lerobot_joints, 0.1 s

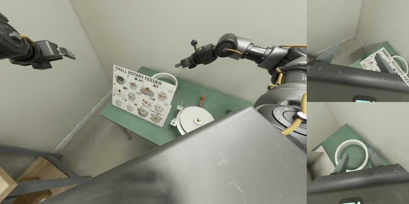R joints 74 74 -77 111 -45 -22 -74, 597 -437 1040, 71 13 -70, 18 -98 0, 57. L joints 137 24 -124 119 -57 -17 -2, 609 179 1231, 74 -4 -67, -5 -100 0, 110. Torso joints 792. Base. Camera 121 -29 1475, 51 -22 -83, -40 -92 0
{"right_j1.pos": 74.1, "right_j2.pos": 73.8, "right_j3.pos": -77.0, "right_j4.pos": 111.3, "right_j5.pos": -45.3, "right_j6.pos": -22.4, "right_j7.pos": -74.3, "right_grip.pos": 52, "left_j1.pos": 137.3, "left_j2.pos": 23.8, "left_j3.pos": -124.2, "left_j4.pos": 119.4, "left_j5.pos": -57.2, "left_j6.pos": -16.6, "left_j7.pos": -1.5, "left_grip.pos": 100, "t1.pos": 792.3, "forward.pos": 0.0, "left.pos": 0.0, "turn_left.pos": 0.0}

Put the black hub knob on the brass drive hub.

{"right_j1.pos": 74.1, "right_j2.pos": 74.3, "right_j3.pos": -77.0, "right_j4.pos": 111.9, "right_j5.pos": -45.2, "right_j6.pos": -22.5, "right_j7.pos": -74.2, "right_grip.pos": 52, "left_j1.pos": 137.7, "left_j2.pos": 23.8, "left_j3.pos": -124.0, "left_j4.pos": 120.2, "left_j5.pos": -57.5, "left_j6.pos": -16.7, "left_j7.pos": -0.8, "left_grip.pos": 100, "t1.pos": 792.3, "forward.pos": 2.9, "left.pos": 0.0, "turn_left.pos": -0.2}
